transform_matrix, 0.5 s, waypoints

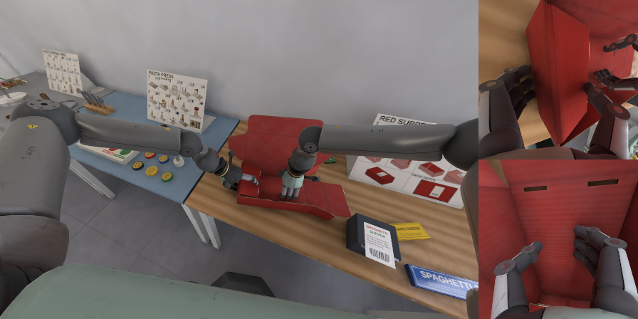R 531 -138 25, 15 0 -99, -99 -1 -15, 50, tips 0 -35 145, 23 33 146, 0 33 146, -23 33 146. L 508 42 55, 24 -51 -83, -15 -86 48, 82, tips 0 51 145, 23 -51 147, 0 -49 147, -23 -47 147. Base. Camera 129 12 628, 66 9 -74, 14 -99 0
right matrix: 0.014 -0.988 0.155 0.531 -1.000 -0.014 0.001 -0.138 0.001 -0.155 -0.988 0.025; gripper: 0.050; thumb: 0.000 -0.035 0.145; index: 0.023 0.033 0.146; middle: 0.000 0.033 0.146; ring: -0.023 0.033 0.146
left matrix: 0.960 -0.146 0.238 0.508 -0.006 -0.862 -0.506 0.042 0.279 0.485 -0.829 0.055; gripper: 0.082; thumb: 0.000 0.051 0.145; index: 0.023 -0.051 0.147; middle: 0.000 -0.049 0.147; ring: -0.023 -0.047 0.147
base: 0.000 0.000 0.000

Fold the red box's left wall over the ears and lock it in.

right matrix: 0.013 -0.985 0.172 0.529 -1.000 -0.014 -0.002 -0.139 0.004 -0.172 -0.985 0.010; gripper: 0.056; thumb: 0.000 -0.034 0.145; index: 0.023 0.041 0.148; middle: 0.000 0.038 0.148; ring: -0.023 0.044 0.149
left matrix: 0.960 -0.134 0.245 0.509 -0.002 -0.881 -0.473 0.041 0.279 0.454 -0.846 0.050; gripper: 0.071; thumb: 0.000 0.044 0.145; index: 0.023 -0.047 0.147; middle: 0.000 -0.044 0.147; ring: -0.023 -0.042 0.147
